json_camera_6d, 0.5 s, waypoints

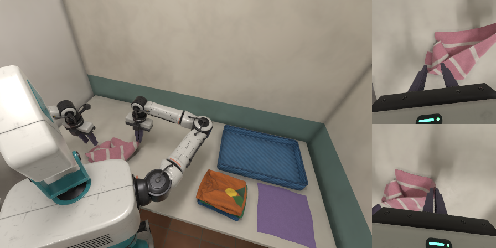R -259 86 1025, -19 68 71, 95 31 -5, 4. L -504 94 977, -3 60 80, 97 22 -13, 44. Base. Camera 887, 7 -72 -69
{"right": {"position": [-0.259, 0.086, 1.025], "rotation": [0.252, -0.667, 0.701, 0.949, 0.311, -0.045], "gripper": 0.004}, "left": {"position": [-0.504, 0.094, 0.977], "rotation": [0.258, -0.769, 0.585, 0.966, 0.222, -0.135], "gripper": 0.044}, "base": [0.000, 0.000, 0.000]}

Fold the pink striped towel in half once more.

{"right": {"position": [-0.260, 0.085, 1.025], "rotation": [0.252, -0.668, 0.700, 0.949, 0.313, -0.044], "gripper": 0.000}, "left": {"position": [-0.483, 0.080, 1.015], "rotation": [0.255, -0.776, 0.577, 0.967, 0.207, -0.148], "gripper": 0.044}, "base": [0.000, 0.000, 0.000]}
